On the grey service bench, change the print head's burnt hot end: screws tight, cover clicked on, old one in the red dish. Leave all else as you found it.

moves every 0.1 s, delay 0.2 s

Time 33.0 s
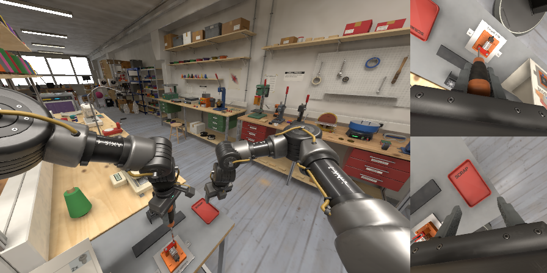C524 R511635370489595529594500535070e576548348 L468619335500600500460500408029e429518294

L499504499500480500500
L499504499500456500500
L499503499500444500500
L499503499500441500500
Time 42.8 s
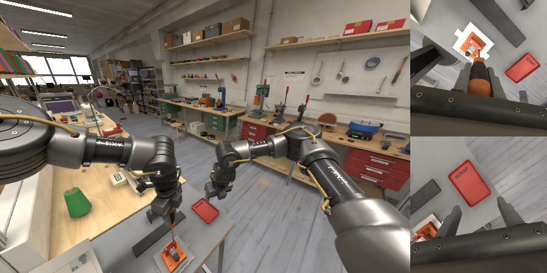C524 R511635370489595529594500535070e576548347 L469618334500600499533501594029e428520295

L498500499500557500500e499500500
L498500500500557500500
L498500500500558500500e499500500
L499500500500558500500e497501500
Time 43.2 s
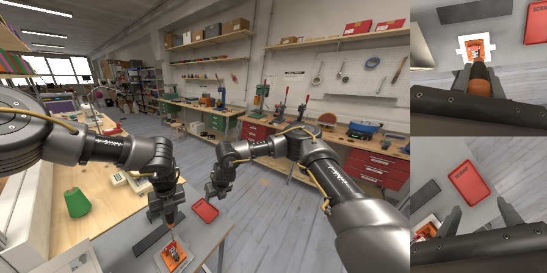C524 R511635370489595529594500535070e576548348 L468618334500600500592500539029e429517294

L499500501500558499500
L498500502500558499500e499500500
L499499501500557500500e497503501
L499500501500558500500e499502501
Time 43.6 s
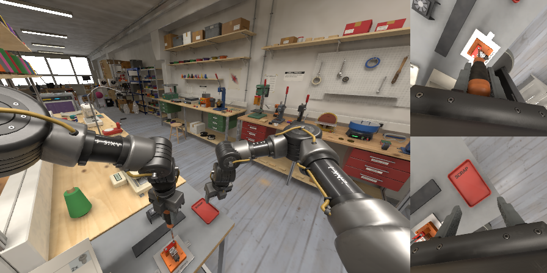C524 R511635370489595529594500535070e576548348 L468618334500600500591500459029e429517294

L500500501500558500500e500501501
L500500501500558500500e500502501
L501500501500558500500e501501500
L500500501500557500500e501502501
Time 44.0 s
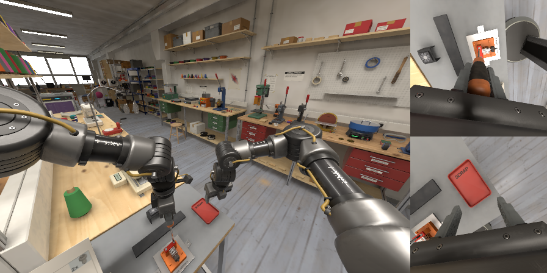C524 R511635370489595529594500535070e576548347 L467618335500600500521500402029e429517294

L501500501500554500500
L501503500500535500500
L500505500500510500500
L500504499500479500500
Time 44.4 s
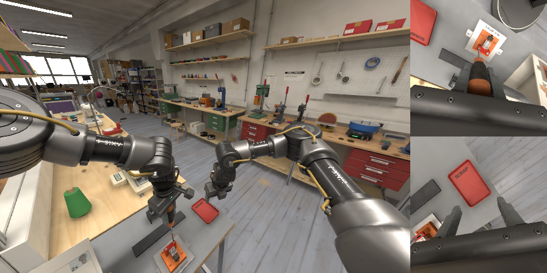C524 R511635370489595529594500535070e576548348 L468618335500600500444500417029e429518294

L499504499500456500500
L499503499500444499500
L498503499500442499500
L499503498500442499500
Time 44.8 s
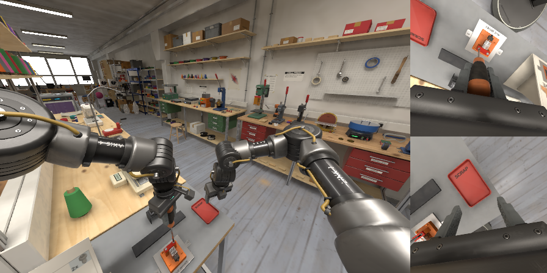C524 R511634370489595529594500535070e575548348 L467619336499600500460500408029e429519295

L500503498500442500500
L501503498500441500500
L500503499500441499500e493512504
L500503499500441499500
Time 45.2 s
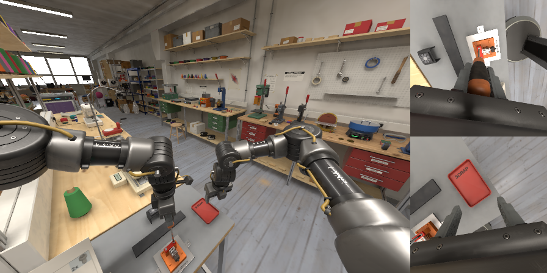C524 R511635370489595529594500535070e576548348 L467619335499600500540501408029e424525297

L501503499500441499500
L502503499500442500500e497510503
L502503500500442500500e500504501
L502503500500442500500e500504501
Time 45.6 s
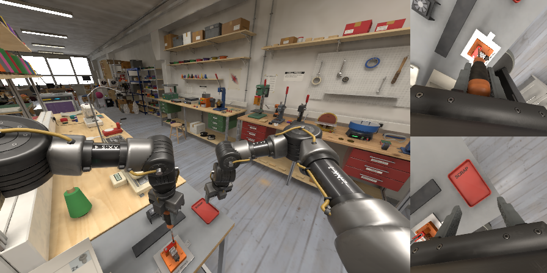C524 R511635370489595529594500535070e576548348 L468619334499600500595501468029e422529299

L502503500500441500500e500503501
L501503501500441499500e500502501
L501503501500441499500e501502501
L501503501500442500500e500504501
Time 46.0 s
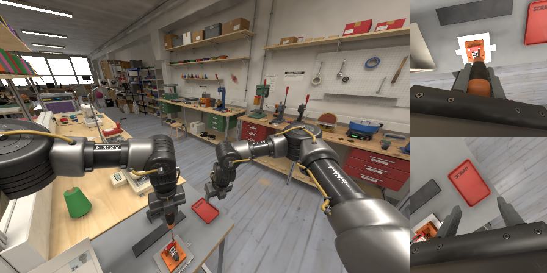C524 R511634370489595529594500535070e575548348 L468619334499600500588501548029e422530299

L501503501500442500500e502502501
L501503502500441500500e502499500
L500503502500441500500e501502501
L500503502500441500500e501503501
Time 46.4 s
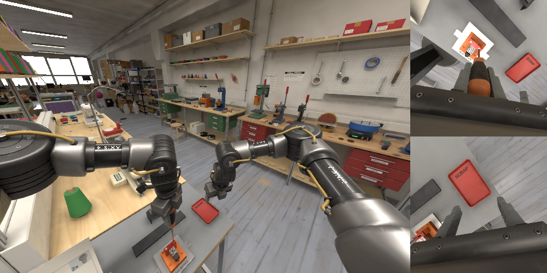C524 R511634370489595529594500535070e576548348 L469619335499600500524500597029e422530299

L499503502500441499500e499503501
L499503501500442500500e499503501
L499503501500446500500e499503501
L499503501500464500500
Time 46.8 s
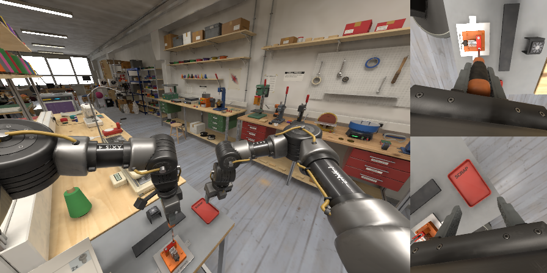C524 R511634370489595529594500535070e576548348 L469619335500600500444500583029e423530299

hold
L500503500499496500500
hold
hold
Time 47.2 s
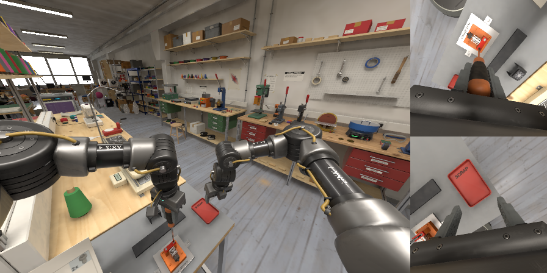C524 R511635370489595529594500535070e575548348 L469619336499600500411499546029e423531299

L500499499
L500495499500503499500
L500494499500523499500
L500496499500544499500e504486496
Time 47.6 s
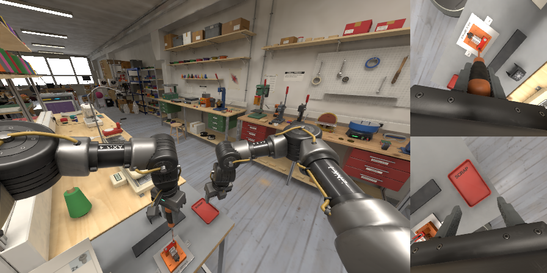C524 R511635370489595529594500535070e576548348 L469619336499600500410499544029e423531299

L501499498500555500500e507484495
L501500498500557500500
L500500498500558500500
L499499499500557500500
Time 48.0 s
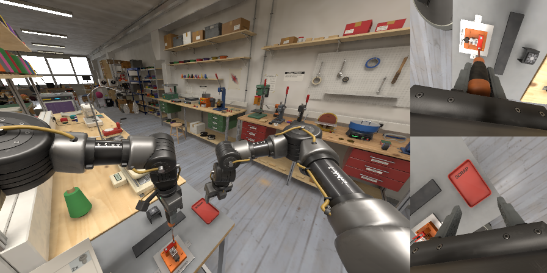C524 R511635370489595529594500535070e576548348 L469618335500600500444500583029e424527298

L499500498500558500500e508485494
L499500498500557500500
L499500498500558500500
L499499499500557499500
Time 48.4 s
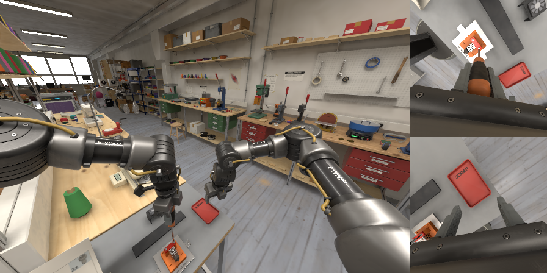C524 R511635370489595529594500535070e576548347 L469618334500600499523501597029e427521295

L499499499500557499500e503492496
L498500499500557500500e499499499
L498500500500558500500
L498500501500558500500e498500500
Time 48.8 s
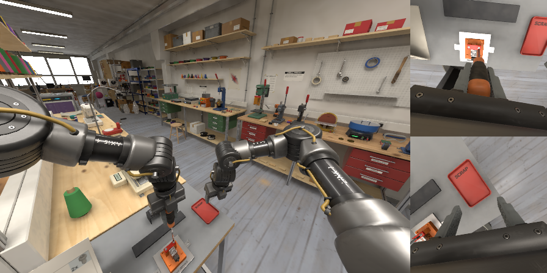C524 R511635370489595529594500535070e575548348 L468618334500600499587500549029e429517294

L499500501500557500500e497502501
L499500500500558499500
L498500501500557500500e499500500
L499499501500558500500
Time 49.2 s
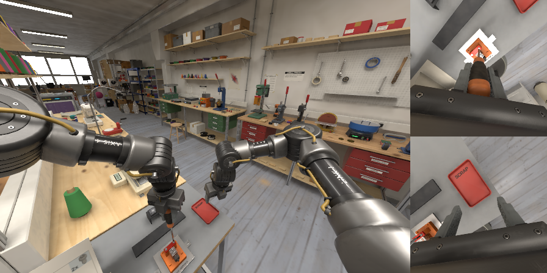C524 R511635370489595529594500535070e576548348 L468618334500600500595500468029e429517294

L500500501500557500500e500501500
L500500501500557500500e497503501
L500500501500558499500e498503501
L500500502499558500500e501500500
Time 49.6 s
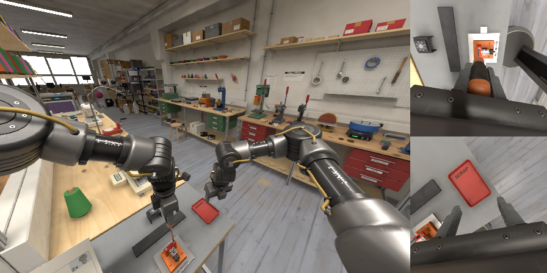C524 R511635370489595529594500535070e576548348 L467618335500600500541500409029e430517294

L500500501500557500500e500502501
L501500501500554500500
L500503500500535500500
L500505500500509500500
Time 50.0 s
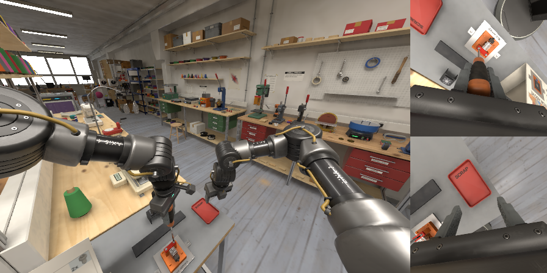C524 R511634370489595529594500535070e576548347 L468618335500600500460500408029e429518294

L500504499500479500500
L499504499500456500500
L499504499500445500500
L499503499500441499500
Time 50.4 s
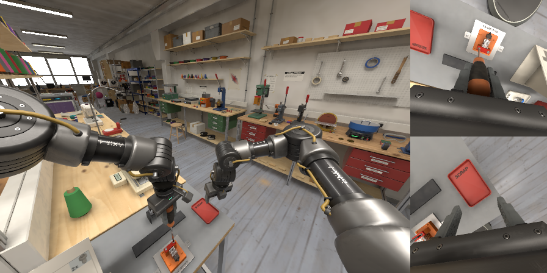C524 R511634370489595529594500535070e575548348 L467619336499600500444500417029e430518295

L499503498500441499500
L500503498500441499500
L500503498500442500500
L501503499500441500500e493513504
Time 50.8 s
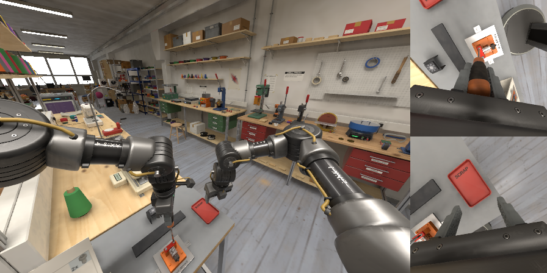C524 R511634370489595529594500535070e576548348 L467619335499600500521500402029e425523296

L501503499500441499500
L501503499500442499500
L501503499500442499500e496510503
L501503500500441500500e500505502
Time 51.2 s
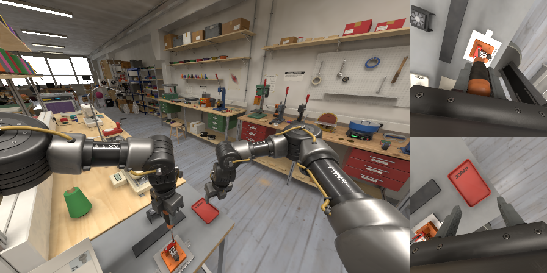C524 R511634370489595529594500535070e576548348 L467619334499600500581501441029e422528298

L502503500500442500500e501502501
L502503500500442500500e502501501
L502503500500441500500e501503501
L501503501500440500500e501503501
